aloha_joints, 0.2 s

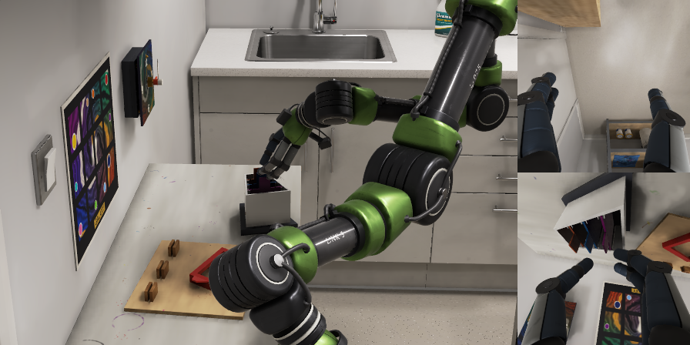R joints -31 -12 115 -58 -86 -69, 487 -138 144, 58 -2 -82, -24 95 -20, 29, tips 0 -24 146, 12 22 147, -12 22 147. L joints 59 33 64 -37 -115 -70, 308 719 128, 0 0 -100, -100 0 0, 126, tips 0 75 145, 12 -74 147, -12 -74 147. Torso joints 763. Base. Camera 236 1572 823, 14 -92 -37, -99 -15 0
[1.031, 0.573, 1.112, -0.652, -1.999, -1.214, 1.00, 0.000, 0.075, 0.145, 0.012, -0.074, 0.147, -0.012, -0.074, 0.147, -0.535, -0.205, 2.009, -1.009, -1.503, -1.206, 0.23, 0.000, -0.024, 0.146, 0.012, 0.022, 0.147, -0.012, 0.022, 0.147, 0.763, 0.000, 0.000, 0.000]

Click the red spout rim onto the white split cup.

[1.030, 0.577, 1.103, -0.651, -1.997, -1.211, 1.00, 0.000, 0.075, 0.145, 0.012, -0.074, 0.147, -0.012, -0.074, 0.147, -0.612, 0.014, 1.885, -1.035, -1.912, -1.132, 0.61, 0.000, -0.051, 0.146, 0.012, 0.049, 0.147, -0.012, 0.049, 0.147, 0.763, 0.000, 0.000, 0.000]
